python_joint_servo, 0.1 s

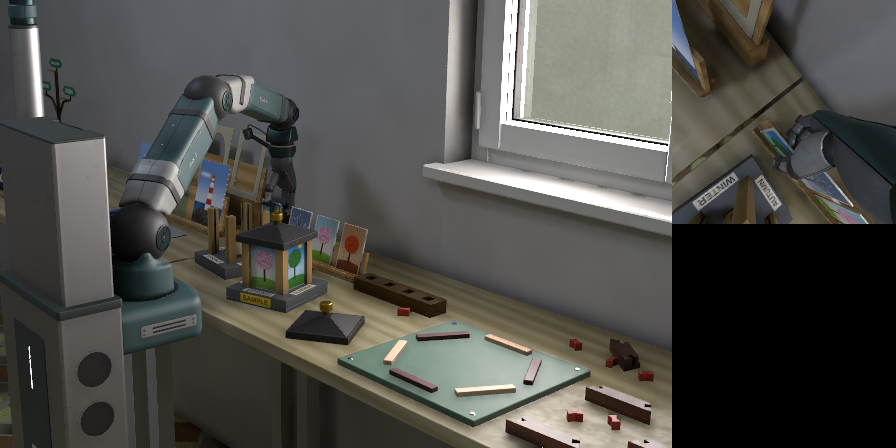R joints -29 45 63 72 19, 558 311 100, -60 -11 -79, 78 14 -61, 9, tips 16 45 123, 23 67 97, 5 70 104. Torso joints 496. Base. Camera -761 -1630 710, 60 76 -26, 79 -62 1
arm.servo_j([-0.514, 0.788, 1.107, 1.254, 0.339])
arm.gripper.move(0.009)
arm.move_thumb(0.016, 0.045, 0.123)
arm.move_index(0.023, 0.067, 0.097)
arm.move_middle(0.005, 0.070, 0.104)
torso.move(0.496)
base.move(0.000, 0.000, 0.000)

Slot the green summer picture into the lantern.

arm.servo_j([-0.519, 0.765, 1.147, 1.238, 0.345])
arm.move_index(0.023, 0.067, 0.098)
